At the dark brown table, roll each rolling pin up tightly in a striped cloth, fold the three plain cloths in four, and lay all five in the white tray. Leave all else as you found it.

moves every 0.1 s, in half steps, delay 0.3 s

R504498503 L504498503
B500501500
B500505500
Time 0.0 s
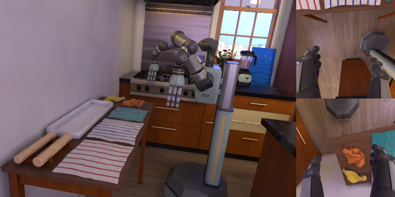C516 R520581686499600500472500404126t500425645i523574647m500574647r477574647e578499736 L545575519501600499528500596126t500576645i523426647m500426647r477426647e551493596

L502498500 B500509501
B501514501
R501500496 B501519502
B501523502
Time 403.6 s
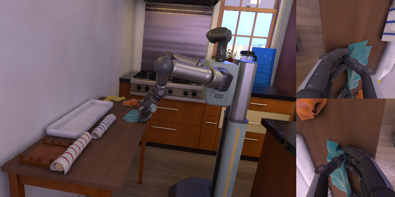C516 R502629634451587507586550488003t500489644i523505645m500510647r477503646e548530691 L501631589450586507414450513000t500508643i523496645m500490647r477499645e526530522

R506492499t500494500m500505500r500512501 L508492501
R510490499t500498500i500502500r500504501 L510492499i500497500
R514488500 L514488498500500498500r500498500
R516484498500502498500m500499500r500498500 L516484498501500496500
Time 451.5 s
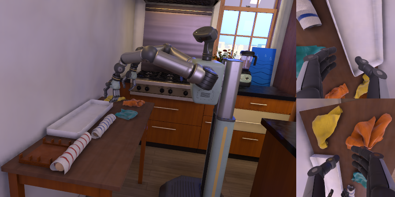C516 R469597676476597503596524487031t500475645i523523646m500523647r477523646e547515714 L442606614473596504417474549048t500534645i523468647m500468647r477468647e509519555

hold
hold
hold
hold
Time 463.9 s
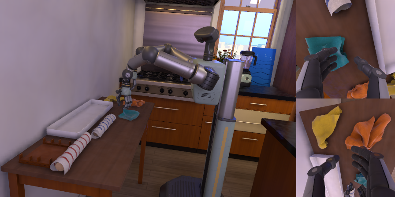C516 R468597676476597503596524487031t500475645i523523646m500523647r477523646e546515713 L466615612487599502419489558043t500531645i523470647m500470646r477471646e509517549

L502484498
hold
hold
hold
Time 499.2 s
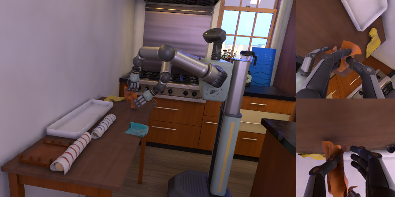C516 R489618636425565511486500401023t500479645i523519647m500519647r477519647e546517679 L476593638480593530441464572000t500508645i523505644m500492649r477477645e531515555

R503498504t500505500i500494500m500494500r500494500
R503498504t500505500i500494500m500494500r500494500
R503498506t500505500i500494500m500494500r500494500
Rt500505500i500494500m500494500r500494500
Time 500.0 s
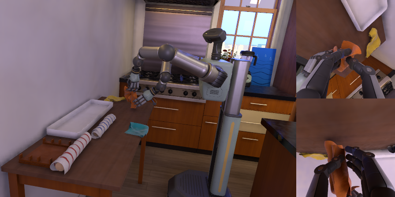C516 R490618638424565511486500401000t500489645i523506647m500507648r477505647e546517680 L476593638480593530441464572000t500508645i523505644m500492649r477477645e531515555

Rt500505498i500498499m500494497r500497499
Rt500510495i500497498m500491496r500496498
Rt500514494i500495498m500488495r500494498
Rt500514493i500495498
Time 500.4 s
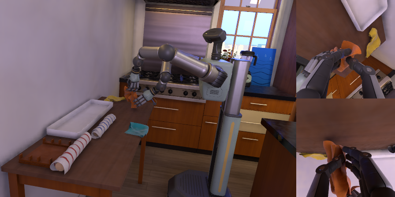C516 R490618638424565511486500401000t500490647i523501646m500507649r477501647e546517680 L476593638480593530441464572000t500508645i523505644m500492649r477477645e531515555

Rr500496498
hold
hold
hold
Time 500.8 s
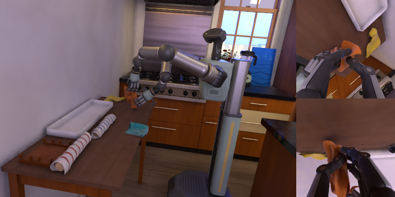C516 R490618638424565511486500401000t500492645i523496644m500508649r477496645e546517680 L476593638480593530441464572000t500508645i523505644m500492649r477477645e531515555

hold
R509492511504494499500 L503494496502496500500
R515484522509488495500 L501490492502494500500
R517480526511486493500 L503488492502492498500
R515478524509486491500 L503490492502490498500
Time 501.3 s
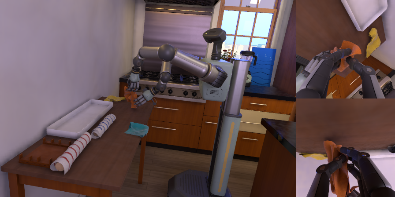C516 R490617638425565511486501401000t500492645i523496644m500508649r477495644e546516681 L476593638480593530441464572000t500508645i523505644m500492649r477477645e531515554

R513478522509484491500 L503490490502490498500
R511478522511484491500e516470534 L503488490502490498500
R509476521513482492500t500511495 L503488490502490498500
R508474519511482491500 L504488488502488498500
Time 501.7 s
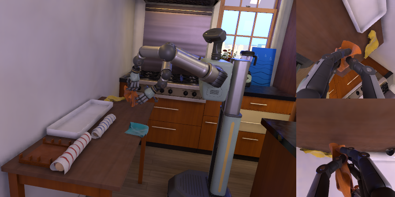C516 R493613643427568508497509400000t500493645i523496644m500508649r477495644e549510689 L476591636479593530436463567000t500508645i523505644m500492649r477477645e532515552

R504474517511482491500 L504486488503488496500
R502474516511480491500 L503486490503488496500
R500470516511478491500 L504486488502486498500
R500468516511478491500 L506486487502486500500
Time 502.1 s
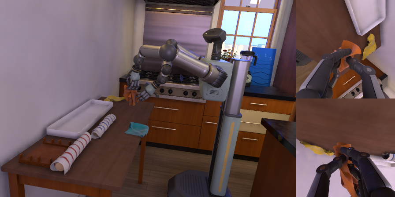C516 R494609648431572505511518402000t500493645i523496644m500508650r477495644e553503697 L476588634478593530430463561000t500508645i523505644m500492649r477477645e533514549

R500468514511478491500 L508484487502486500500
R498466514513476492500 L508484487502484498500
R496466514513476492500e525478528 L508484487502484498500
R496466514511476491500 L508484485502484498500
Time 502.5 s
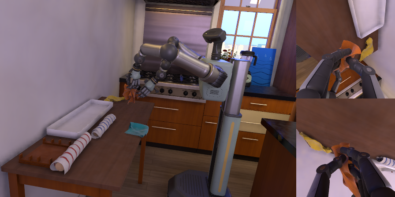C516 R494602651435576500528525407000t500493645i523496644m500508650r477495644e558498706 L476586631476592529423463553000t500508645i523505644m500492649r477477645e534513546

R496466512511476493500e516496534 L508484485504484499500t500489495
R494466511511474493500e511506540 L508484487504484499500
R494468511511474493500e510504530 L508484487502486500500
R493468509511474493500 L508484489502486500500
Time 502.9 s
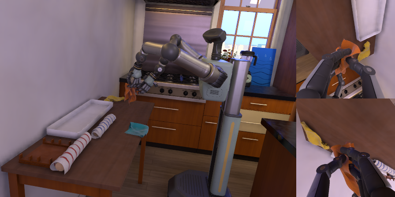C516 R493595654440580497546531417000t500493645i523496644m500508650r477495644e563494712 L477583628474592528417463542000t500508645i523505644m500492649r477477645e535513543

R495468507513474494500 L508484489502486498500
R493466507513474494500 L508486487502486498500
R493468507511474493500 L508486487504486499500
R491468507511474493500r500499500 L506486489504486499500
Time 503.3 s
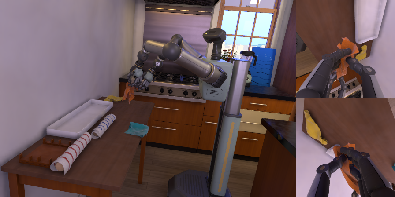C516 R491589656446584492563535431000t500493645i523496644m500508650r477495644e566493717 L478579625471592527413463531000t500508645i523505644m500491649r477477645e536512541

R491468507511474495500 L506486489502486500500
R491468507509472495500 L508486489502486500500
R491468507509472495500 L508486489502486498500e507492495
R489468507511472495500 L506486489504486499500e509486495
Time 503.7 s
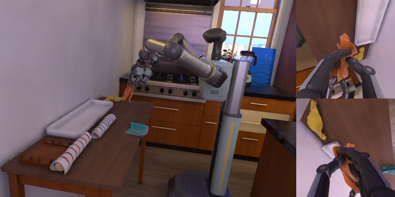C516 R489582657452587490577537449000t500493645i523495644m500508650r477496645e569491718 L479577622469591526409463521000t500508645i523505644m500491649r477477645e537511538

R487470504511474495500 L506486489504486501500e511484495
R490470503508476497500 L508488489502488500500e508486497
R494480503504484499500 L505492493500492498500e504492501
hold
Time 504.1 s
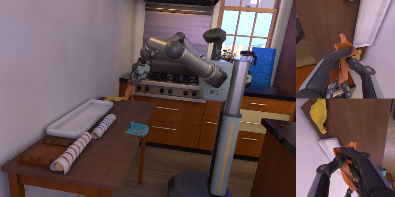C516 R487575658457590487588537469000t500493645i523495644m500508650r477497645e571488717 L480574620467591525408463510000t500508645i523505644m500491649r477477645e540508537

L502500498500500500500
hold
hold
hold
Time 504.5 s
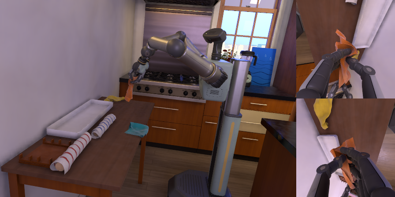C516 R485572658460591486591537480000t500493645i523495644m500508650r477497646e571488716 L481573619466591524407464505000t500508645i523505644m500491649r477477645e540507537

R504500503
hold
hold
hold
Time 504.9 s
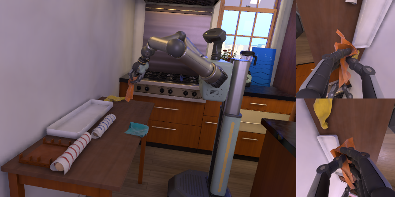C516 R485572658460591486591537480000t500493645i523495644m500508650r477498646e571488716 L481573619466591525407464505000t500508645i523505644m500491649r477477645e540507536

hold
hold
hold
hold
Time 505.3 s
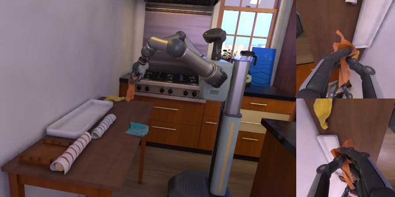C516 R485572658460591486591537480000t500493645i523495644m500508650r477498646e571488716 L481573619466591525407464505000t500508645i523505644m500491649r477477645e540507536

hold
hold
hold
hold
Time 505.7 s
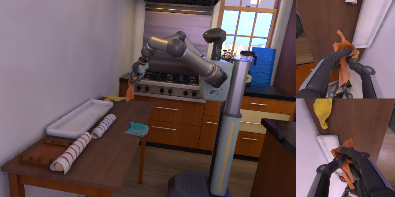C516 R485572658460591486591537480000t500493645i523495644m500508650r477498646e571488716 L481573619466591525407464505000t500508645i523505644m500491649r477477645e540507536

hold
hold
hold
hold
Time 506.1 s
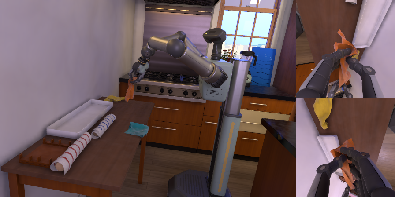C516 R485572658460591486591537480000t500493645i523495644m500508650r477498646e571488716 L481573619466591525407464505000t500508645i523505644m500491649r477477645e540507536

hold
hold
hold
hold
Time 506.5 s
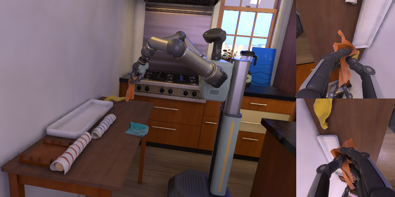C516 R485572658460591486591537480000t500493645i523495644m500508650r477498646e571488716 L481573619466591525407464505000t500508645i523505644m500491649r477477645e540507536

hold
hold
R472504512502502500500 L471506506498500502500
R445510521502502502500e465532487 L444514515
R436516524502502502500e463536489 L435524518497500504500
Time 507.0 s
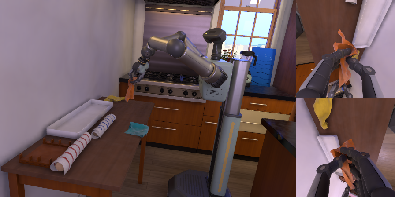C516 R485572658460591486591537479000t500493645i523495644m500508650r477498646e571488716 L481573619466591525407464505000t500508645i523505644m500491649r477477645e540507536

R444520523502502502500 L443526517
R464520515501502504500 L462524509499498504500
R483520510501502504500e480526501 L481526504499498504500
R495522505503502504500e479532509 L494530499499500506500
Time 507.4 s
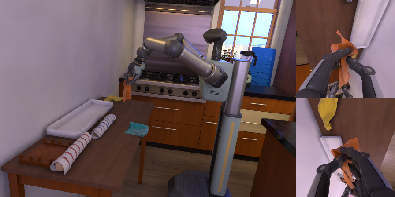C516 R474575661459591487590538480000t500493645i523495644m500508650r477498646e564493713 L470576623464590524408462506000t500508645i523505644m500491649r477477645e536509545

R501528504503502504500e483528510 L500536498497500506500
R506536503501502504500e489522507 L506542497
R510540503501504504500 L508544497497498504500
R514542504 L511546495
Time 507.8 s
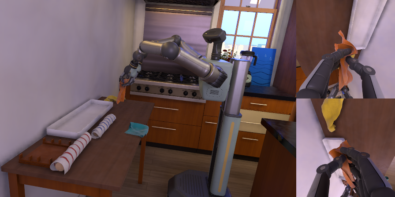C516 R470580663457590489589540481000t500493645i523495644m500508650r477498646e561498714 L465582624462589523409459505000t500508645i523505644m500491649r477477645e534512546

R516540502501502504500 L515544494499500504500
R522542501 L521544495499500504500
R528542500499502504500 L525542493499500504500
R536542499499502504500 L533542492499500504500e500514484
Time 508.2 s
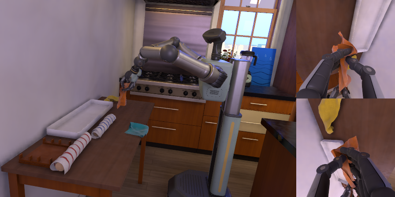C516 R472588663455589491588542480000t500494645i523495644m500508650r477499646e560501716 L467592624459589522410458505000t500508645i523505644m500491649r477477645e533517544

R542542500499502504500 L540542491
R545540498 L542540491500498502500
R545540498500502502500e493532521 L540540489500498502500
R541538497e491534521 L538538491500500502500
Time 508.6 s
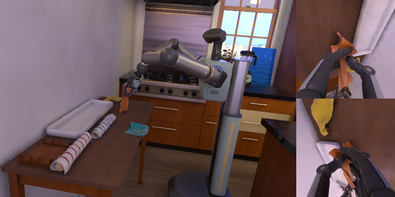C516 R478598662453588491587545480000t500494645i523495644m500508650r477499646e559504719 L473601623457588522411455505000t500508645i523505644m500491649r477477645e533520541

R538536499 L535536493
R536534499 L533532492
R537532497500502500500 L534532490498500500500
R537532497502502500500 L536532491
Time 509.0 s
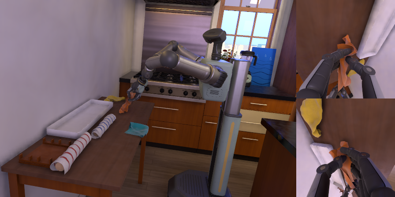C516 R486606661452587491586546480000t500493645i523495644m500508650r477499646e558509723 L481609621455587522412454504000t500508645i523505644m500491649r477477645e533524538

R537530497 L533530492
R536530499 L531528492498500500500
R536530499 L533528492496500499500
R536530499502502500500 L533528494
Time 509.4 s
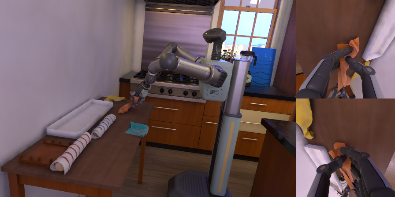C516 R493613660451587492586546480000t500493645i523495644m500508650r477499646e557512723 L488616620455587522412454504000t500508645i523505644m500491649r477477645e533527536

R536528499e491510491 L531526494496500497500
R537528497e491510491 L531524494497502496500
R535526497 L529522494497502494500
R534526499502500498500 L529522494497502494500
